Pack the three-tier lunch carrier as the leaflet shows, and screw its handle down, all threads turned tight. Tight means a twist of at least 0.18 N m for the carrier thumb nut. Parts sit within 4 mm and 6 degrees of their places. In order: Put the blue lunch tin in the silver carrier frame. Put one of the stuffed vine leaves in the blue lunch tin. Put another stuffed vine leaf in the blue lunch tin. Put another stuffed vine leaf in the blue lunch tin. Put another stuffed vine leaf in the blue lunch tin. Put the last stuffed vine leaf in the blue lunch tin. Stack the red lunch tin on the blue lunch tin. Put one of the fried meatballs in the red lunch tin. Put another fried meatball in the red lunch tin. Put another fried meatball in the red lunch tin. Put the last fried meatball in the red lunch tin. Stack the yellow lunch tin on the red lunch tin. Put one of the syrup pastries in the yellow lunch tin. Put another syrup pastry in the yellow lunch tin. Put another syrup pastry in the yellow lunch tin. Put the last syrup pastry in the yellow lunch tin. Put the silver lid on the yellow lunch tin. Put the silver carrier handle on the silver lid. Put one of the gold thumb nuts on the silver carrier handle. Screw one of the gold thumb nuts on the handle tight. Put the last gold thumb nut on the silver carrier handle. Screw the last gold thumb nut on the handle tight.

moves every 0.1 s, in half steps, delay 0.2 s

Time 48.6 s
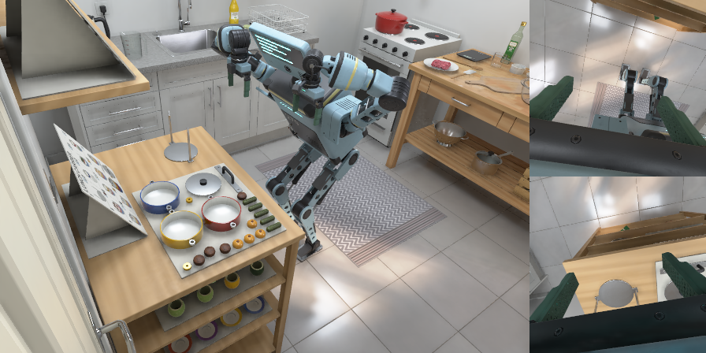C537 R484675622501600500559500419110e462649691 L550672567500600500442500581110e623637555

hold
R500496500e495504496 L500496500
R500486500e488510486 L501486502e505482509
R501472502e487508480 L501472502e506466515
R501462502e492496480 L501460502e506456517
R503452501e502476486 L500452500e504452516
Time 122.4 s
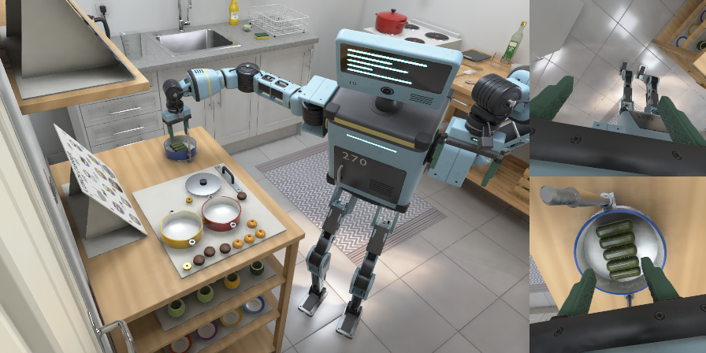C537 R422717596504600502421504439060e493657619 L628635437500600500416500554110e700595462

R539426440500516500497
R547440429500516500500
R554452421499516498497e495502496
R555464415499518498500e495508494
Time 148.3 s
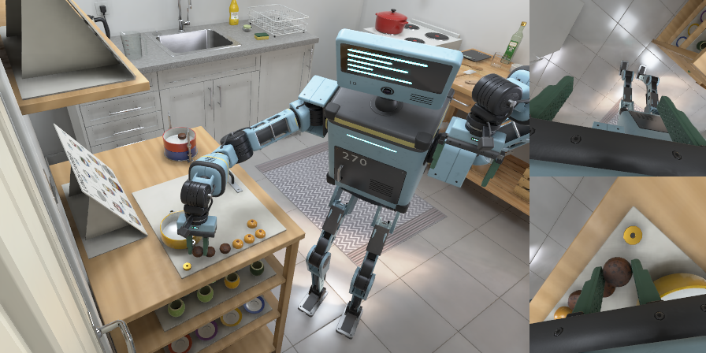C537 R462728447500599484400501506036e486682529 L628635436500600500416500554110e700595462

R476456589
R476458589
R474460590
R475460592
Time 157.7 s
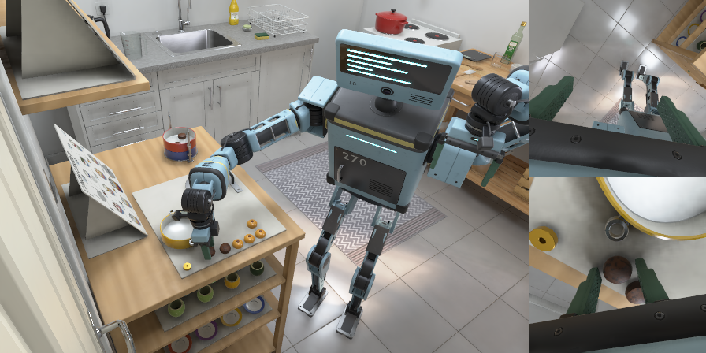C537 R471737453515599498507501600046e487684527 L628635437500600500416500554110e700595462

hold
R500500500500500500497
R500500500500500500496
R500500500500500500497
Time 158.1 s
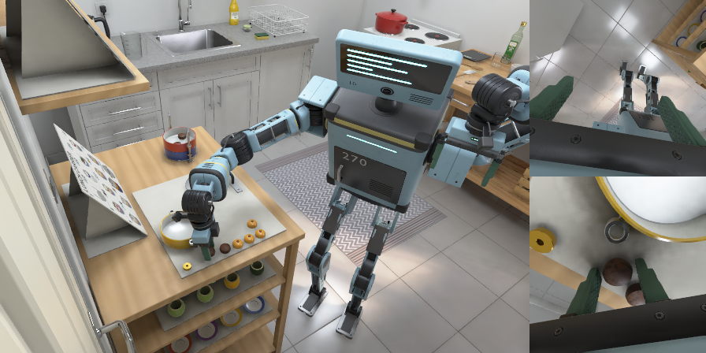C537 R471737453514599498507501600044e487684527 L628635437500600500416500554110e700595462

hold
R500500500500500500497
hold
R500500500500500500497
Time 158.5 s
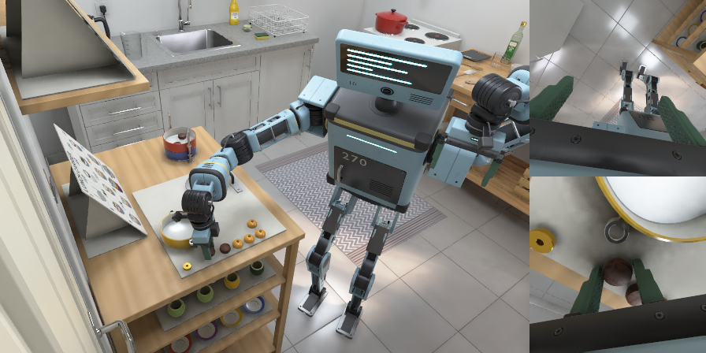C537 R471738453514599498507501600037e487684527 L628635437500600500416500554110e700595462

hold
R500488500
R501470502
R498450517
R490436541
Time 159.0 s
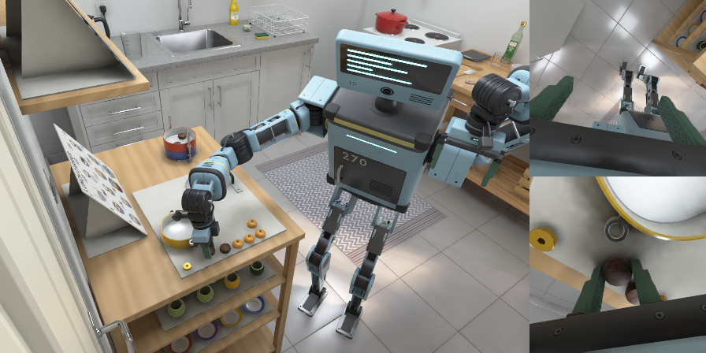C537 R471736453514599498507501600036e487684528 L628635436500600500416500554110e699595462

R483434563499502498500
R478440576
R478446583500502500500
R477450586500502500500
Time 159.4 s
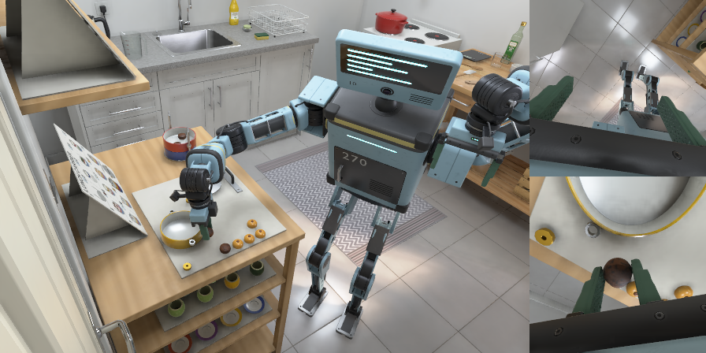C537 R468722463515599497508502600036e482680536 L628635437500600500416500554110e700595462

R476456589502502499500
R477460591502502499500
R477460591
R475462592501502497500
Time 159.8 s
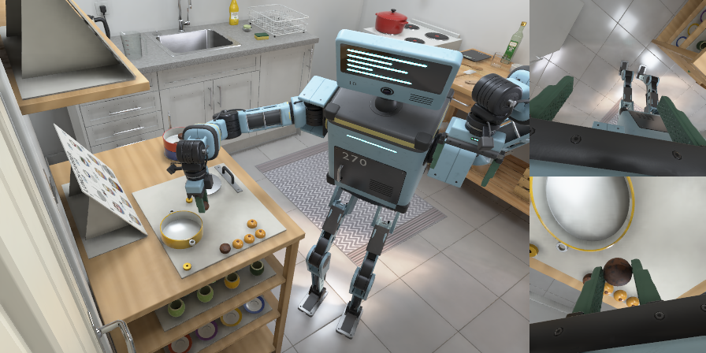C537 R463712482514599497509502600036e476676554 L628635437500600500416500554110e700595462

R475464592501504497500
R475466592500504500500
R476468593
R474470594502502499500
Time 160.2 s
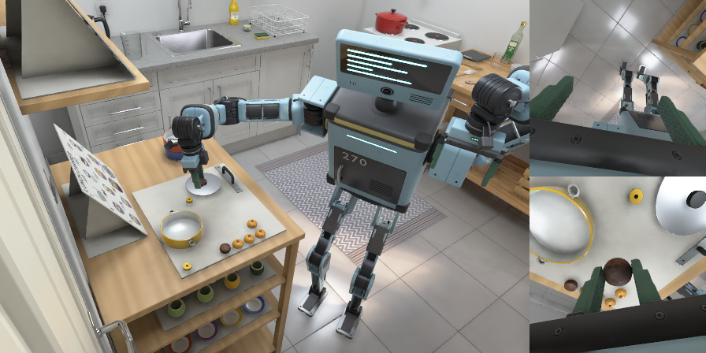C537 R457703502514599496511502599036e475672572 L628635437500600500416500554110e700595462

R474472594
R474474594500502500500
R474474594500504500500
R475476596
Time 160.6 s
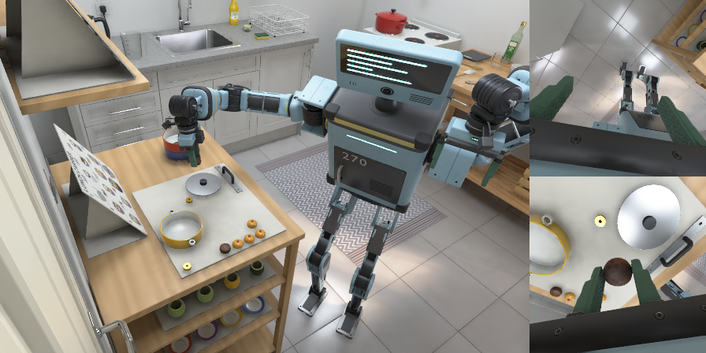C537 R451697523514599496513502599036e478666588 L628635436500600500416500554110e700595462

R475480596
R473482597500502500500
R473484597500504500500
R473486597
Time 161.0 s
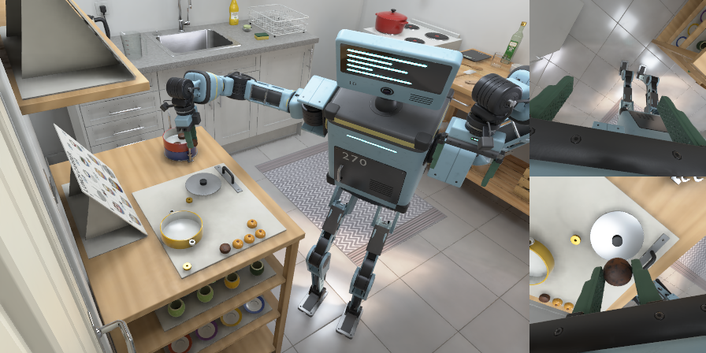C537 R445692544514599496514502599036e483660603 L628635437500600500416500554110e700595462

R473488597502502499500
R474492599
R474500599501502502500
R473506597501504502500e524490528
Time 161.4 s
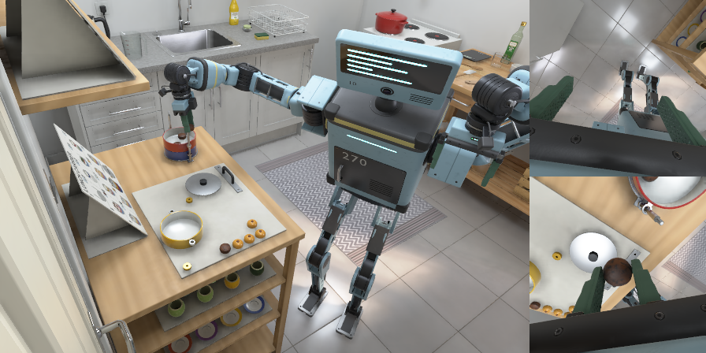C537 R439689566514599496516502599036e490654613 L628635437500600500416500554110e700595462

R474516594
R476532589500502500500
R481554573
R488574547
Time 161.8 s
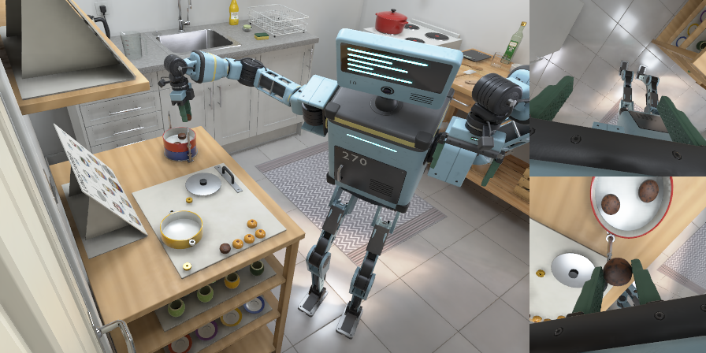C537 R433692587514599496518502598036e495651620 L628635437500600500416500554110e700595462

R493576522501502502500
R496560506
R500538500
hold
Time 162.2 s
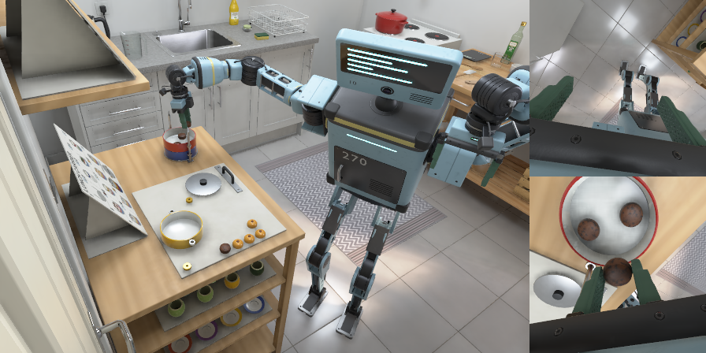C537 R431707596513599496520502598036e497651622 L628635437500600500416500554110e700595462

R500502500
hold
R500500500
R500510500
R500528500
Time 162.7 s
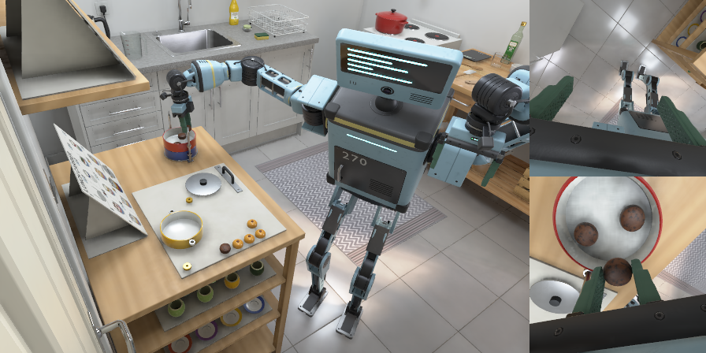C537 R431710596513599496520502598036e497651622 L628635437500600500416500554110e700595462

R500548500
R500564500e494516496
R500562500
R499546498
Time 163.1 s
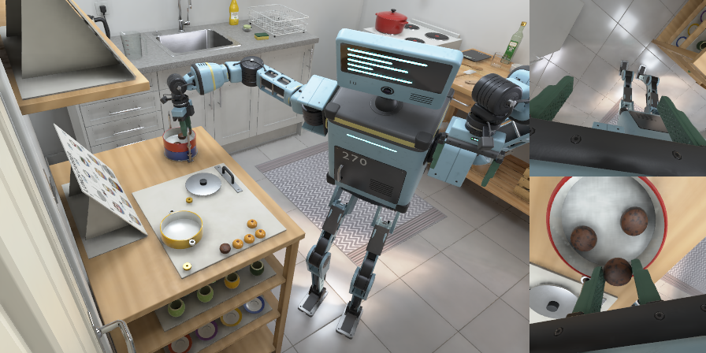C537 R431716596513599496520502598036e497652622 L628635437500600500416500554110e700595462

R500526500
hold
hold
hold
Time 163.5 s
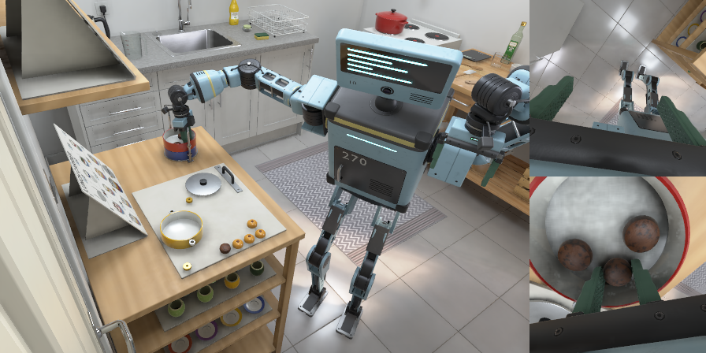C537 R431727596513599496520502598036e495654621 L628635437500600500416500554110e700595462

R500500500500500500506
hold
hold
hold
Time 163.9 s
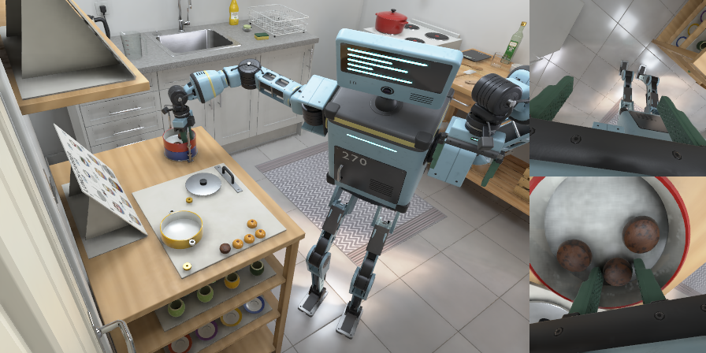C537 R431727596513599496520502598042e495654621 L628635437500600500416500554110e700595462

R500490500
R500470500
R500446500
R500424500
R503410496500500500504
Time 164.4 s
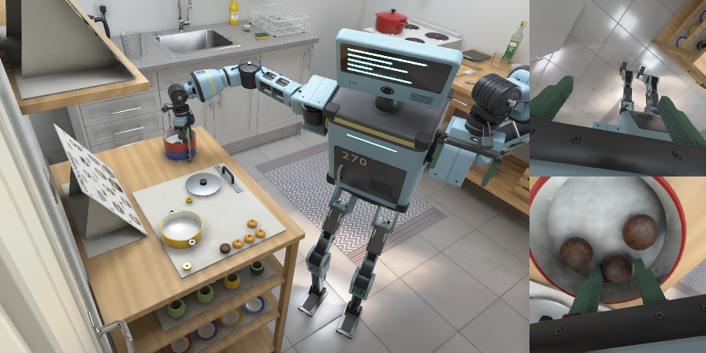C537 R431724596513599496520502598042e496653621 L628635437500600500416500554110e700595462

R504402491e506494504
R509406478499500503500e501498502
R516416456
R523430436502500504500
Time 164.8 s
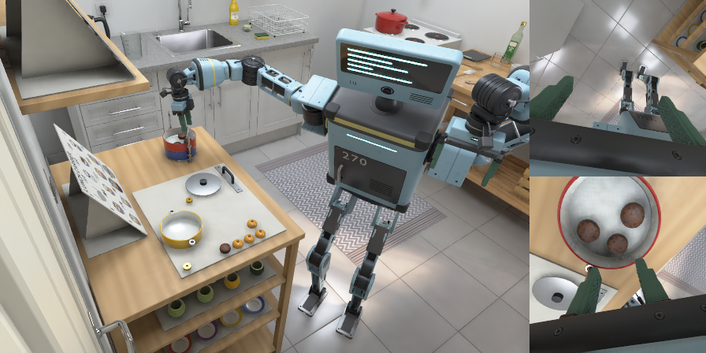C537 R431704595513599496520502598046e497651623 L628635437500600500416500553110e700595462

R529448420502500504500
R530464410502502504500e487490484
R533476407e483498480
R534488404499500503500e480514479
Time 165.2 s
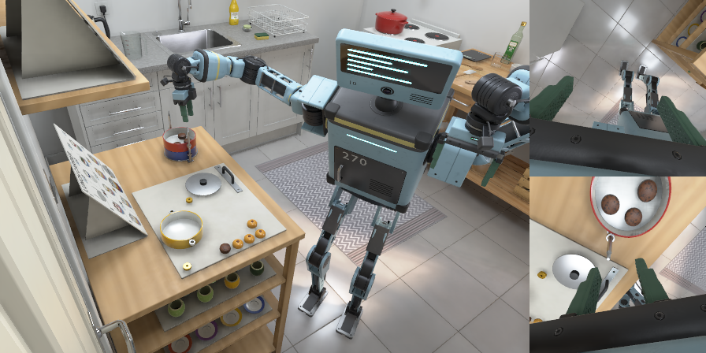C537 R436689582509599496520502598046e497650622 L628635437500600500416500554110e700595462

R534494404500500504500
R534498404500500504500
R534504404500500504500
R534508404500502504500
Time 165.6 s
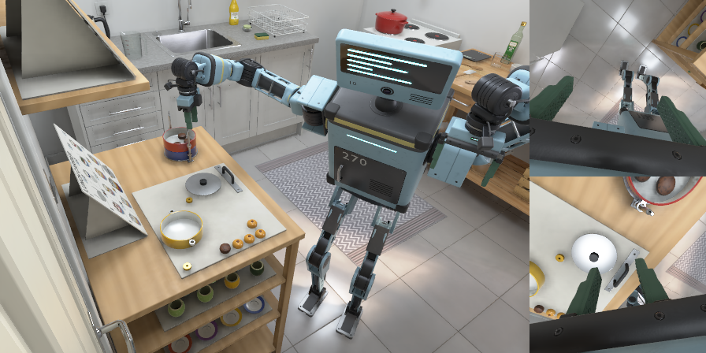C537 R444685561506600497520502598046e492652616 L628635437500600500416500554110e700595462

R535512406500502504500
R535516406502500504500
R535518406503500505500
R532520405501500506500e471532430
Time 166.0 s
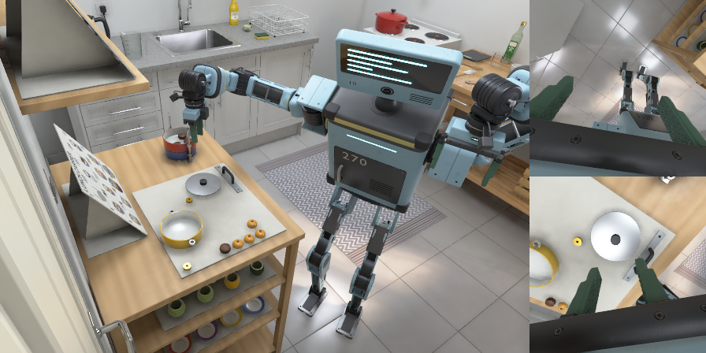C537 R452687540503600497521502598046e485658606 L628635437500600500416500554110e700595462

R533520407500500504500
R533522407500502504500
R534528408500502504500e484512425
R534530408500500504500e488494432
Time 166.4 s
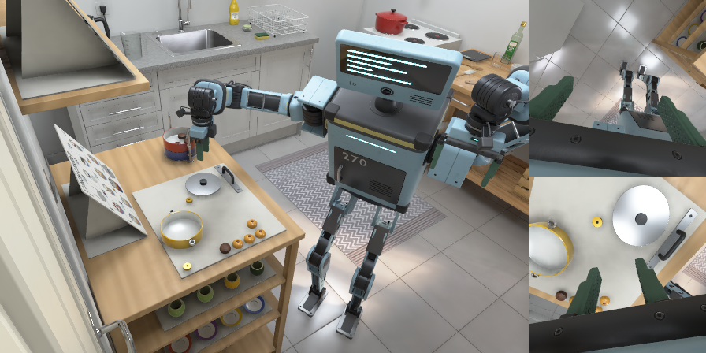C537 R459691520499600499521501598046e478666589 L628635436500600500416500553110e699595462

R534530408501500506500e490488429
R532534409503500505500e494500422
R532534409500502504500e498502422
R533538411500502504500e503502422
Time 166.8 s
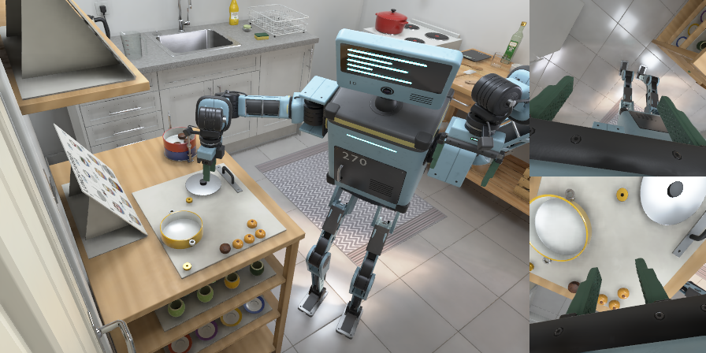C537 R467697499495600500522501597046e475667572 L628635437500600500416500554110e699595462

R529538413500500504500e507506422
R530544415500500504500
R531548416500500504500
R529554420500500504500
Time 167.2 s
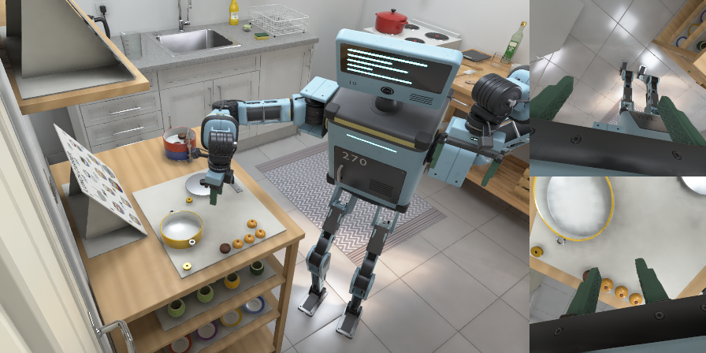C537 R474705479492600501523501597046e475667554 L628635437500600500416500554110e700595462

R527560425500500504500
R521558444500502504500
R512550467
R504534487
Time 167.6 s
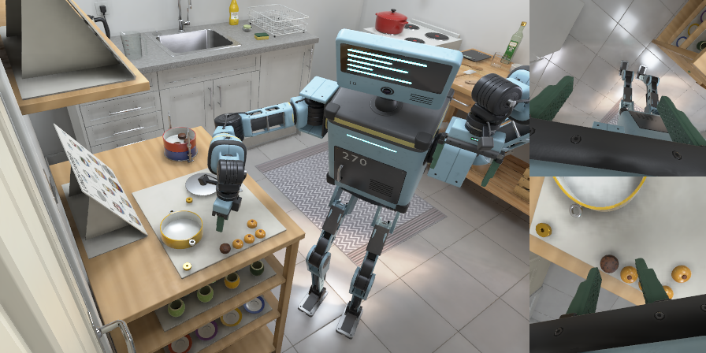C537 R481717462489599502523500597046e480672537 L628635436500600500416500554110e700595462

R500514496
R499502498
hold
hold
